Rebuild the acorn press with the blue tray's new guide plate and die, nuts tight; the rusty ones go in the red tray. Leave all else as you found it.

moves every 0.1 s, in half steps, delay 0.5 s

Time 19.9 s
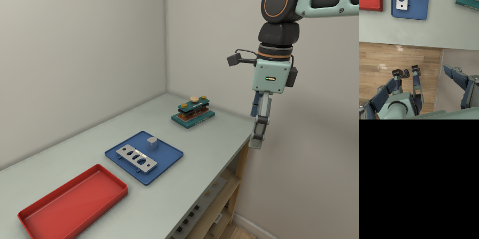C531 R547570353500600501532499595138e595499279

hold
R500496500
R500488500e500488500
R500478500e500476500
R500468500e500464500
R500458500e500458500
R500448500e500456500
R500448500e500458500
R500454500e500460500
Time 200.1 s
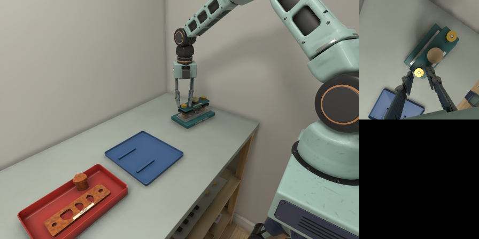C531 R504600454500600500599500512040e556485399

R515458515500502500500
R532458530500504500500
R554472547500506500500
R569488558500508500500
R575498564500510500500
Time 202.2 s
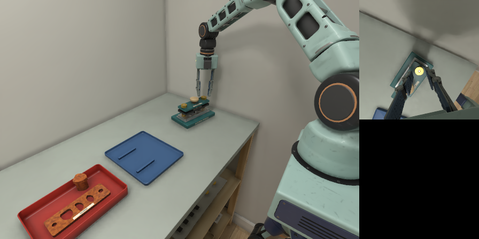C531 R529596477500600500600500501040e567490406

R500504500500466500500
R500504500500466500500
R500506500500466500500
R502506500500466500500
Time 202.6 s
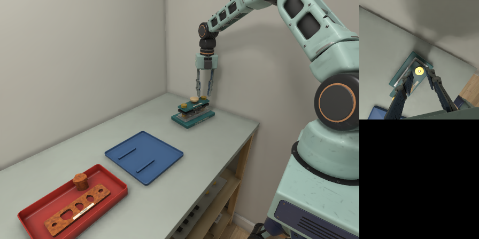C531 R529596477500600500600500509040e568491407

R502504500500466500500
R500502500500470500500
R500504500500474500500
R500512500500484500500
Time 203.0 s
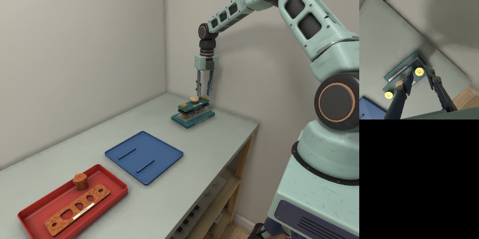C531 R529597477500600500594500533040e569492408

R500520500
R500516500
hold
hold
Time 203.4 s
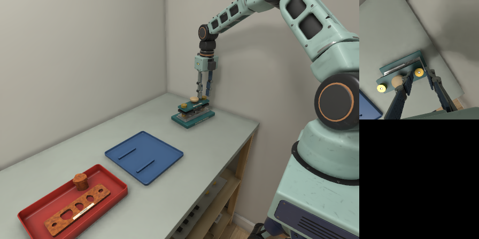C531 R530598477500600500583500555040e571493408

R500500500500500500460
hold
hold
hold
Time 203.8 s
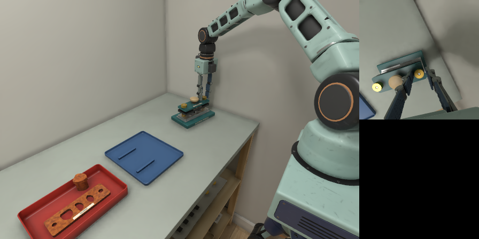C531 R530601478500600500579499561040e571494409

hold
hold
hold
hold
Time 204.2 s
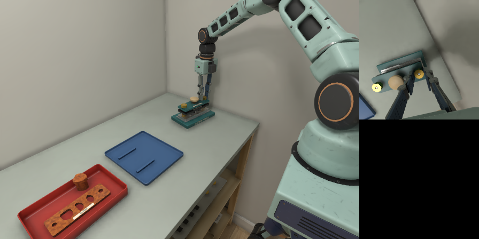C531 R530601477500600500579499561027e571494409

R500500500500544500500
R500500500500588500500e486496495
R500500500500602500500
R500500500500602500500
R500500500500604498500
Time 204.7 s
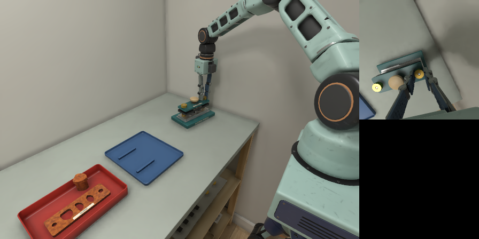C531 R530601477500600500579499561027e571494409

R500500500502604498500
R500498500502604498500
R500498500500604498500
R500498500500602498500
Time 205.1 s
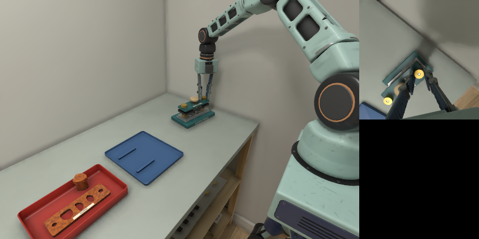C531 R530601477500600500599500515027e568493408

R500498500500604498500e478500493
R500498500500606498500
R500498500500604498500
R500498500500604498500
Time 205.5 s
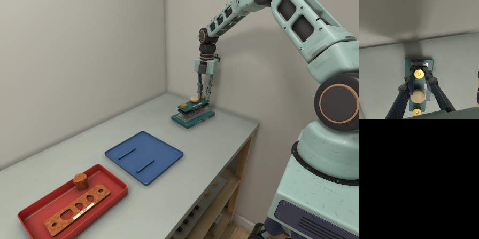C531 R530601477500600500581500441027e562492406

R500498500500598498500
R500494500500562498500
R500490500502524500500
hold
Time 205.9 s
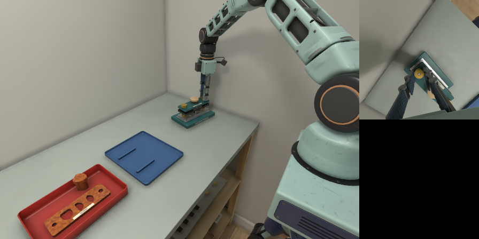C531 R530601477500600500516500401027e557492404

hold
hold
hold
hold
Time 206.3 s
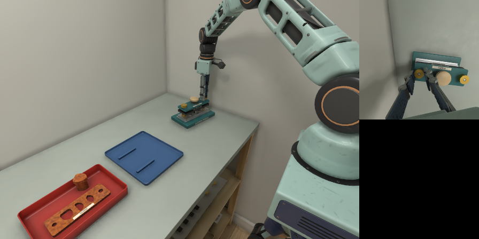C531 R530601477500600500454500411027e552492402

R500490500500500500513
hold
hold
hold
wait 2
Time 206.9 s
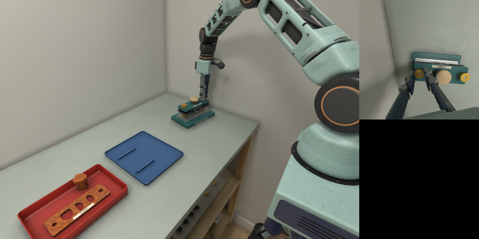C531 R530601477500600500452500412026e552492402

hold
R500488500
R500470500
R500448498
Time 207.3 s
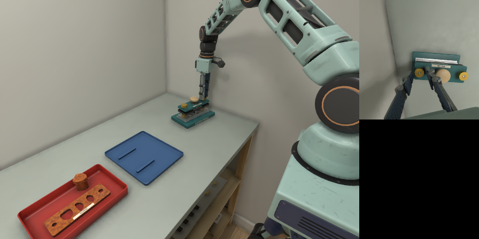C531 R530600478500600500452500412039e552491402

R503436490500500500540
R512432469500500500540
R521438445500500500540
R526450427500500500540e527428441
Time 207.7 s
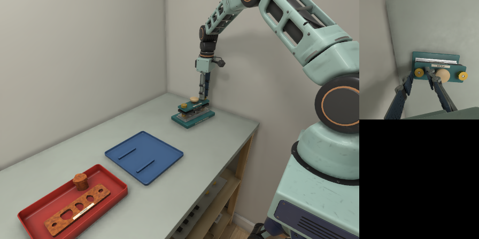C531 R530599478500600500452500412039e552491402

R528460421498500500540
R526468427498500500528
R523474437
R516482455
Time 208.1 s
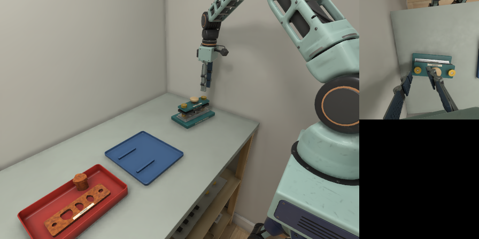C531 R531585473500600501452501412052e554483396

R510490472
R503496488
hold
R500500500
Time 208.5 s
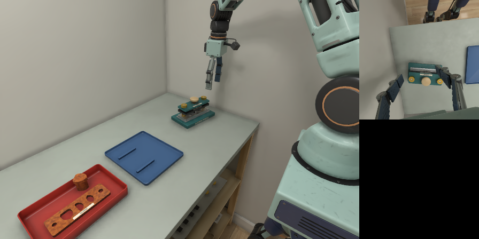C531 R537576457499600501452501412100e560468383

hold
hold
hold
hold
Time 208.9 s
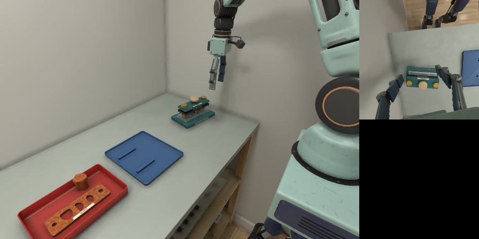C531 R539574452500600501452501412100e562464377

hold
hold
hold
hold
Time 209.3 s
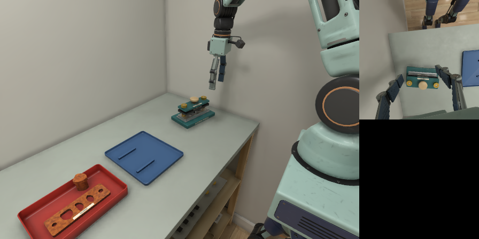C531 R539574452500600500452500412100e562464377

hold
hold
hold
hold
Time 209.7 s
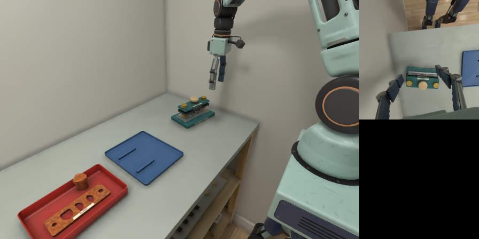C531 R539574452500600500452500412100e562464377

done
